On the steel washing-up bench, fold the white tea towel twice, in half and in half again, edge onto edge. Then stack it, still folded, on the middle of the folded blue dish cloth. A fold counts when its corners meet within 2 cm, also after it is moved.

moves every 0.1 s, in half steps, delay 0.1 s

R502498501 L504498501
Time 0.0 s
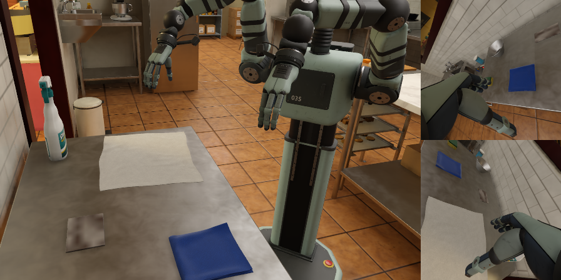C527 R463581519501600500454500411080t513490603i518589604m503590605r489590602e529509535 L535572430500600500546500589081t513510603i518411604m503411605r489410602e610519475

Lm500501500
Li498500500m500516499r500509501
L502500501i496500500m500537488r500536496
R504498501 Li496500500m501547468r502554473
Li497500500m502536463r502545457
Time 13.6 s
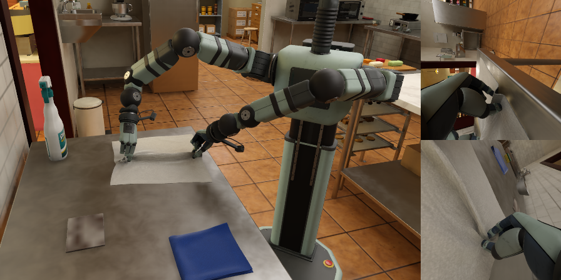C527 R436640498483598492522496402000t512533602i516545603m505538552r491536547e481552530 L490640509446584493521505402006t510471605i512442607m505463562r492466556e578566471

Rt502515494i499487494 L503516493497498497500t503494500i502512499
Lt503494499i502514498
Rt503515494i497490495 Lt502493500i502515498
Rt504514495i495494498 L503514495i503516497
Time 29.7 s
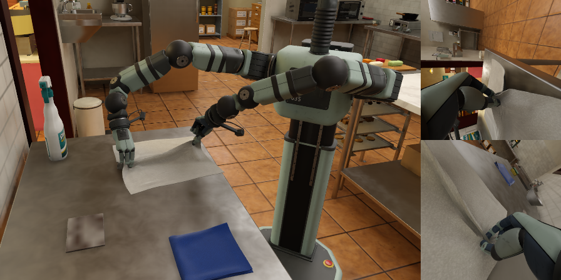C527 R439641488500600500539500408000t513532601i515547602m506537559r491534552e476561534 L490629509450586489522501402000t511463605i513452607m505462552r492464547e580557472

R503508503500500498500t500505499i500495499m500500497r500500498
R503510503t501506498i501494498r500500498
Rt501507498m500500497r500501498
Rr500501498
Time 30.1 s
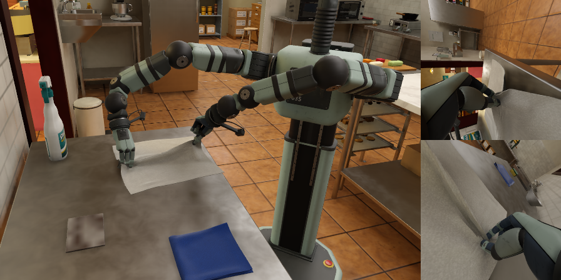C527 R439640488500600499539499408000t513532602i514546603m506537555r491534550e476562534 L490629509449586489522501402000t511463605i513452607m505462552r492464547e580557472

Rr500501498
Rm500501499r500501498
hold
Rm500501499r500501499
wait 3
R502500501500500500500
R503500503t501509497i501492497
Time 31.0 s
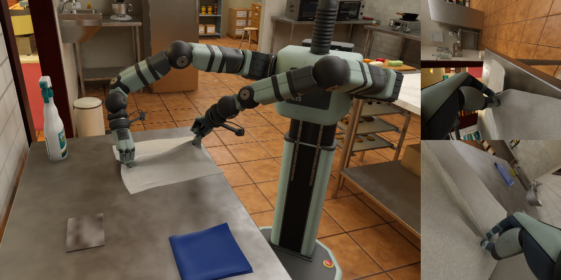C527 R439640488500600499539499408000t513533602i514546603m506538553r491536547e476562534 L490629509449586489522501402000t511463605i513452607m505462552r492464547e580557472

R503500503t501509497i502491497
R505496503t501510497
R505494503i502490496
R505492503i501489496
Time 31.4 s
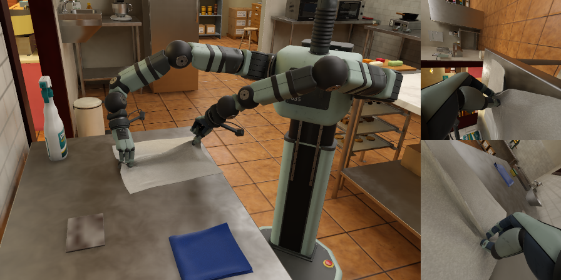C527 R439640488501600499539499408000t514533602i515546603m506538553r491536547e476562534 L490629509450586489522501402000t511463605i513452607m505462552r492464547e580557472

R505484503t501511496
R504476501498502500500
R506470501i502488495
R506466501498500499500t501512496
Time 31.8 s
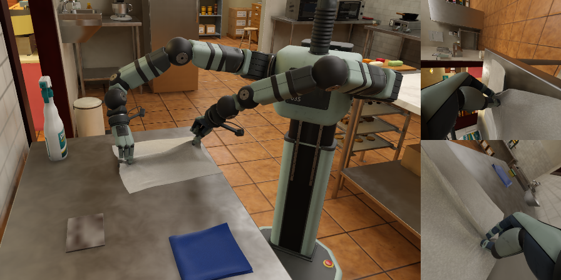C527 R439637488501600498538498408000t513533603i514546604m506538553r491536547e476559535 L490629509450586489522501402000t511463605i513452607m505462552r492464547e580557472

R504466501498500499500
R503470503498500499500
R505482503
R504494501t501512495i502487495
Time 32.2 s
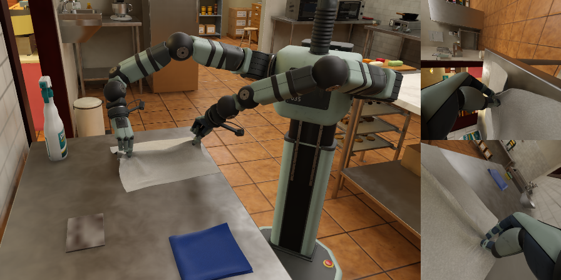C527 R439630489502600497538496408000t513533603i514546604m506538553r491536547e477556536 L490629509450586489522501402000t511463605i513452607m505462552r492464547e580557472

hold
R504498501t502513495
hold
Ri503487494
hold
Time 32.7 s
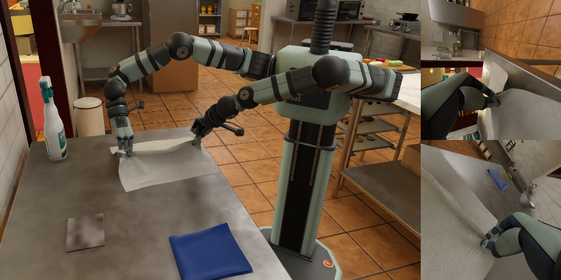C527 R439630488502600497538496408000t513533603i514545604m506538553r491536547e477555536 L490629509450586489522501402000t511463605i513452607m505462552r492464547e580557472

R506494499 L504494499
R507484494 L505486497500496502500
R510472491498498500500i498487494 L509476494500492502500
R515462486e502482508 L510464491500490502500
